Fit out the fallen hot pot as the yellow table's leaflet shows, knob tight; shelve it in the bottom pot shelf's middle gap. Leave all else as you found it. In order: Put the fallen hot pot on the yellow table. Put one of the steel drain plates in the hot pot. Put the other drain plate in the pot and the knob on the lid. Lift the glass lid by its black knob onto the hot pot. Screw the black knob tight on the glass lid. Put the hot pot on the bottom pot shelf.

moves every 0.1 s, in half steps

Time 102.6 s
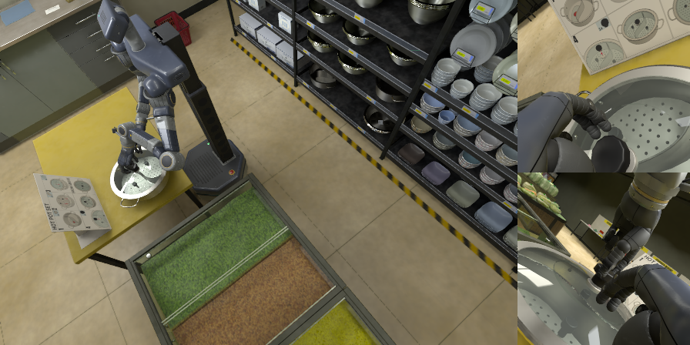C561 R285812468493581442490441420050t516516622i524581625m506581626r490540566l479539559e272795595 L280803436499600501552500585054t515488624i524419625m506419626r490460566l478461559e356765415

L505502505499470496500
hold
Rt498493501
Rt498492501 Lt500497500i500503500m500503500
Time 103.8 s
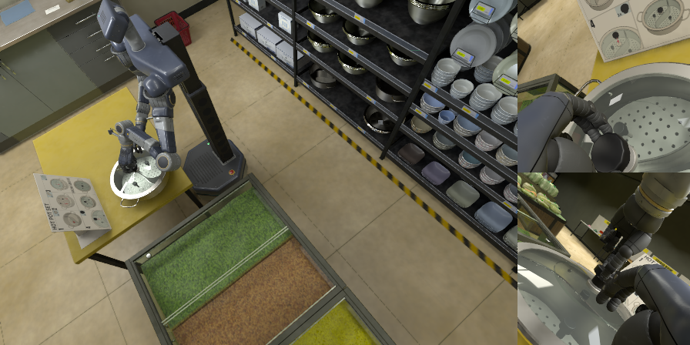C561 R285811469493581442490441420050t515516624i524581625m506581626r490540566l479539559e272795595 L280804437500600500542500591038t515479624i524425625m506426625r490460563l479460556e354766416

Rt499488500 L502500500500602502500l500500498e618420479
Rt499487500 L503500503500608502500i498515497r500500497l500500498
L503502505500602500500l500500498
Rt499487500 L501502504502592500500r500499497l500499498e546388486
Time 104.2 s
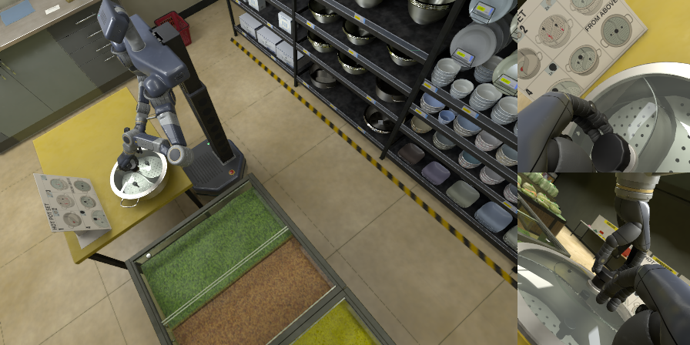C561 R285811468493581442490441420051t515515624i524581625m506581626r490540566l479539559e272795595 L281804436501600499593500536038t515479624i524426625m506426625r490460560l479460554e376747412

L501502504502582500500
Rt500487500 L503500503502570501500
L503500503502560501500r500499498l500499498
Rt499486500 L500500502500554500500e487480497
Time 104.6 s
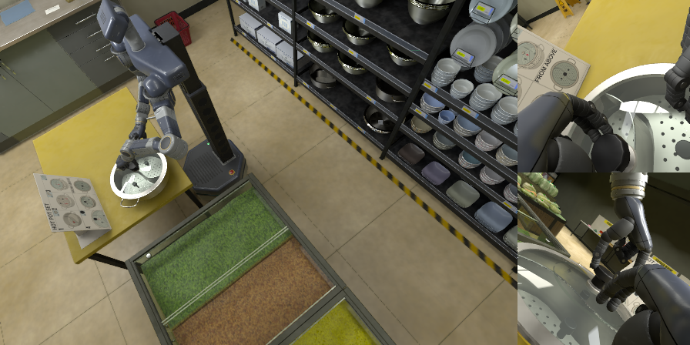C561 R285811468493581442490441420051t515515624i524581625m506581626r490540566l479539559e272795595 L281804436500600500598500482038t514479624i524426625m506426625r490459558l478459552e376726410

L500500502500558500500e498546500
L500500502500568500500r500499499e499582502
L502500501500576500500
L501500504500588500500
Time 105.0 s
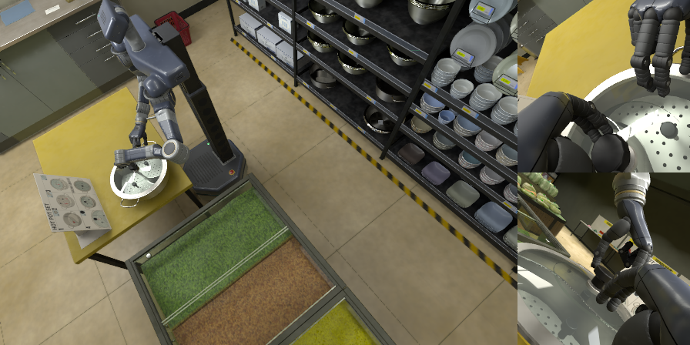C561 R285811468493581442490441420052t515514624i524581625m506581626r490540566l479539559e272795595 L280804436500600500578500438038t515479624i524426625m506426625r490458556l478458551e374738410

Rt500486500 L501500504500600500500e424526486
L501500504500606500500
L501500504500608500500e396498489
L502500501500608500500
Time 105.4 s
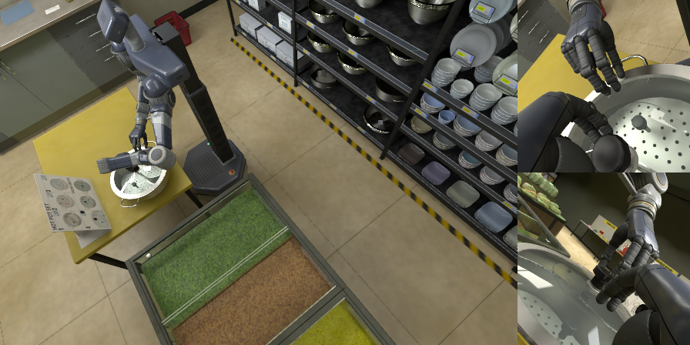C561 R285811468493581442490441420052t516514624i524581625m506581626r490540566l479539559e272795595 L280804436500600500512500401038t515480624i524427625m506427625r490458556l478458551e355741407

L502500501498608500500e391482502
L500500502498608500500
Rt498487500 L500500500498608499500e403478516
L502500500500608498500e416474519
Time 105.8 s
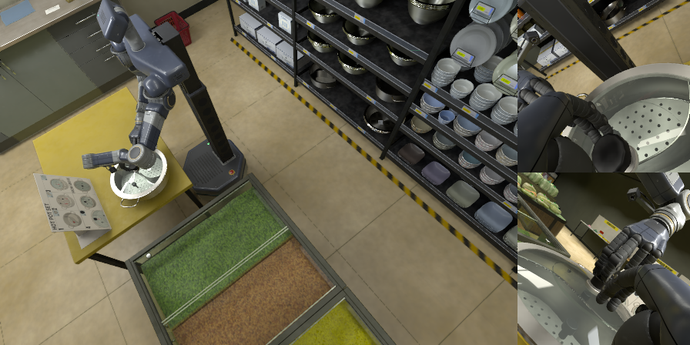C561 R285811468493581442490441420052t516514624i524581625m506581626r490540566l479539559e272795595 L280804437500600500436500423038t515480624i524427625m506427625r490458556l478458551e333738408

L502500500500608500500e421462522
L500500500500606500500e434454523
L500500500498606500500e445452520
L502500500500580500500e463460517
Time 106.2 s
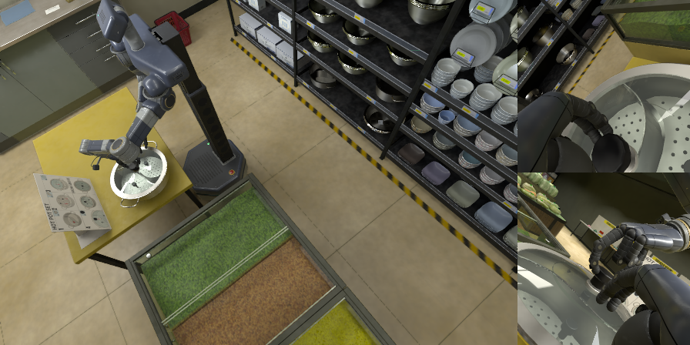C561 R285811468493581441490441420052t515514624i524581625m506581626r490540566l479539559e272794595 L280804437500600500400500494038t515480624i524427625m506427625r490458556l478458551e319728413

L502500500500536500500
Li499513497m499512496r499499500
hold
hold
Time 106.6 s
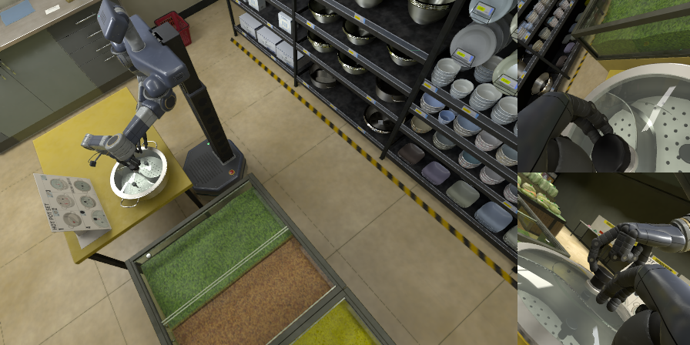C561 R285811468493581442490441420052t515514624i524581625m506581626r490540566l479539559e272795595 L281804436500600500401500510038t515480624i524427625m505427625r490457556l478458551e317726414

hold
L500500502e503514497
Rt499486500 Le509528496
Le511536495
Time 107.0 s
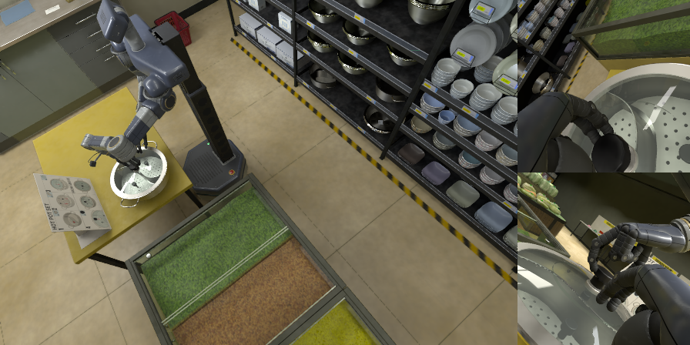C561 R285811468493581442490441420052t515514624i524581625m506581626r490540566l479539559e272795595 L280804437500600500400500510038t515479624i524427625m505427625r490457556l478458551e318729413

Rt499486500 L502500500500498500500t501486498i499507499m500506499
L502500500500496500500t501500500i500501500m500501500
L500500502500492500500t500501500i500498500m500499500
L500500502500488500500t500502500i500497500m500497500
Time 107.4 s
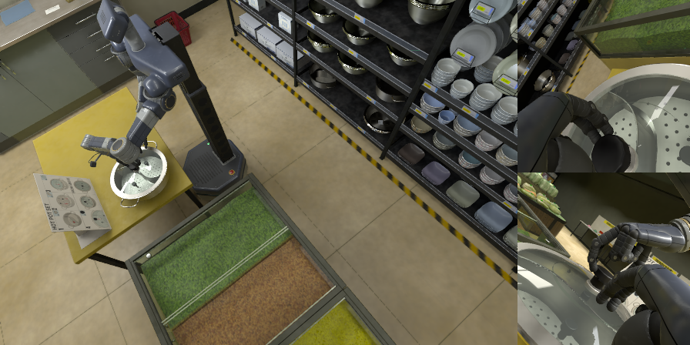C561 R285811468493581442490441420052t515514624i524581625m506581626r490540566l479539559e272795595 L281804437500600500400500506041t514482624i524426625m505426626r490457556l478458551e319732413

Rt499485500 L500500500500466500500t500503500i500496500m500496500e509502496
L500500500500428500500t501507500i500494500m500493500r500501502l500501501
L502500500500404500500t501505500i500496500m500495500r500500504l501503503e541520484
L502500500500396500500m501497500r500501504l501502505
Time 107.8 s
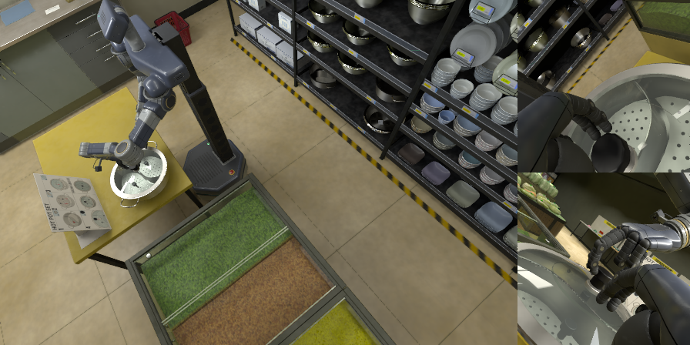C561 R285811469493581442490441420052t515514624i524581625m506581626r490540566l479539559e272795595 L280804437500600500405500469051t515486624i524421625m505420626r490458557l478459551e324735411

L502500500500394500500r501503504e571524480
L502498501500394500500r500502504l500500502e582520482
L502498501500396500500r500501505l500500502e587514485
L502500501500396500500
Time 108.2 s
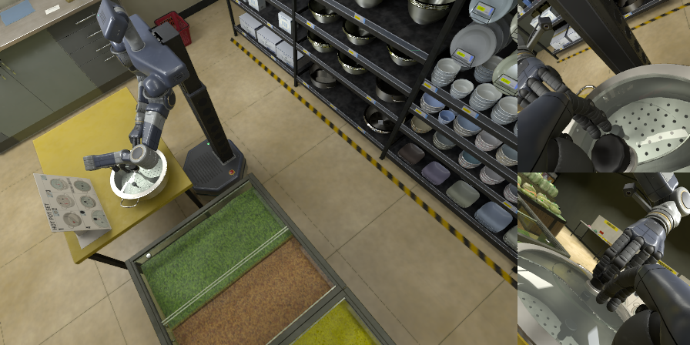C561 R285811468493581442490441420053t515514624i524581625m506581626r490540566l479539559e272794595 L281804436500600500465500406054t515488624i524420625m506419626r490460563l478461556e341739407

L500500502500396502500r500500502l501500502e604518497
L500498502500396502500r500500501l501500502e604506503
L502498501500394500500
Rt500485499 L502500501500394500500l500500502e597490515
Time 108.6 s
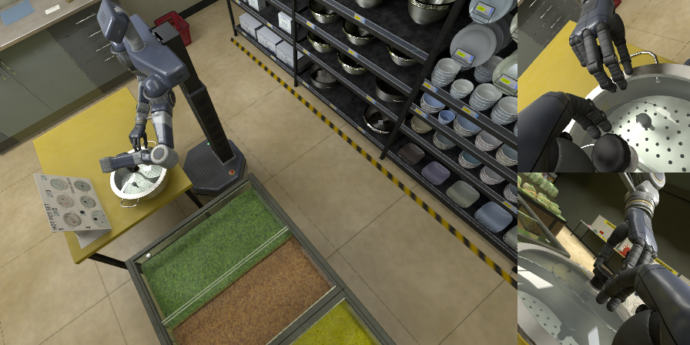C561 R285811468493581442490441420052t515514624i524581625m506581626r490540566l479539559e272795595 L281804436500600499543499410054t515488624i524420625m506419626r490460566l479461559e364741408

L500500502500402500500l500500501
L500500502500416500500e552464510
L499500502500426500500
L498500500500432502500e513442501
